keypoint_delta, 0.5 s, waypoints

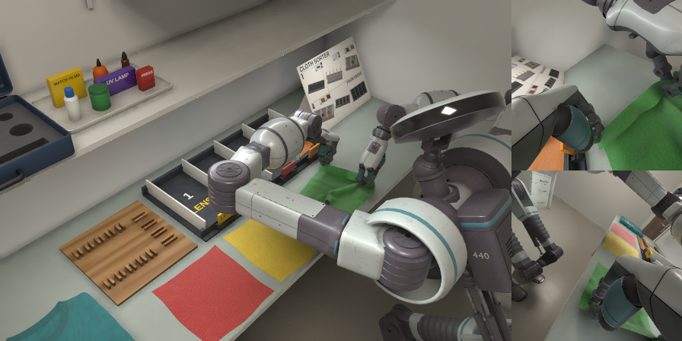R 426 1094 1289, 0 100 0, -66 0 -75, 0, tips 21 40 152, 30 57 153, 6 55 152. L 286 1095 1413, 1 100 1, -66 2 -75, 0, tips 18 -53 151, 30 -64 154, 6 -61 154. Base. Camera 1131, 1 63 78, 100 -2 0

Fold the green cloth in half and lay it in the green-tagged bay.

R500500501t503520493i499487494m501496498 L506500506t506480492i499515493m500505497 B500500500
